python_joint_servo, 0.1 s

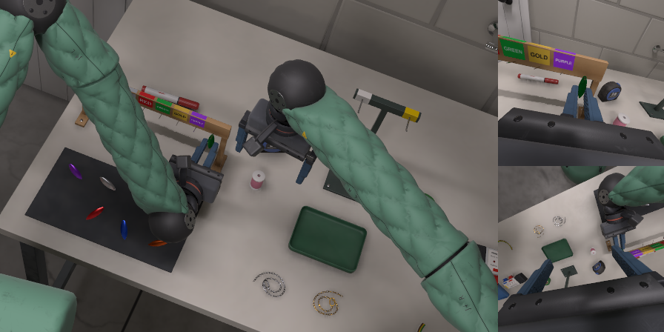R joints 124 48 -96 116 -62 97 -111, 619 -172 308, 0 0 -100, 0 100 0, 110. L joints 127 4 -137 127 -147 93 146, 715 -22 96, 98 13 -16, 13 -99 0, 13. Torso joints 459. Camera -136 -308 1444, 53 12 -84, 45 -88 16
right.servo_j([2.158, 0.830, -1.672, 2.018, -1.077, 1.700, -1.942])
right.gripper.move(0.110)
left.servo_j([2.222, 0.072, -2.396, 2.222, -2.564, 1.618, 2.543])
left.gripper.move(0.013)
torso.move(0.459)

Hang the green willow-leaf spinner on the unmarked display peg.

left.servo_j([2.222, 0.072, -2.395, 2.222, -2.563, 1.618, 2.542])
left.gripper.move(0.009)
